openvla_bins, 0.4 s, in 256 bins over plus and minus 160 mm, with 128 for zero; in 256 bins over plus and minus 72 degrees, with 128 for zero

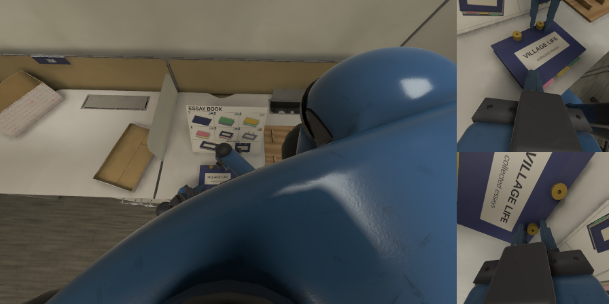R -21 85 886, 0 40 92, -65 -70 30, 30. L -147 192 837, 59 -30 75, 69 66 -28, 0. Base. Head -34 66. Camera 1635, 0 -40 -92

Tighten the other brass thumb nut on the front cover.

128 127 128 128 96 54 83 128 128 128 128 128 128 0 128 128 128 128 128
